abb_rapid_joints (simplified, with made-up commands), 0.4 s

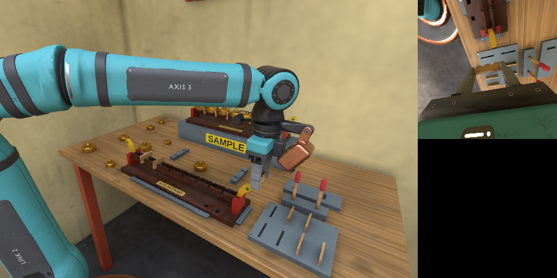R joints 17 -13 108 0 85 49, 502 -134 167, 0 0 -100, 91 42 0, 55. Base. Camera 147 -459 479, 48 78 -41, 85 -52 1
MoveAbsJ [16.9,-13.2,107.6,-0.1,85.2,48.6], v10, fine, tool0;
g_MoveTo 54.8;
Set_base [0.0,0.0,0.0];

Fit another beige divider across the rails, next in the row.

MoveAbsJ [3.8,-18.6,109.9,0.2,88.7,61.7], v300, fine, tool0;
g_MoveTo 45.0;
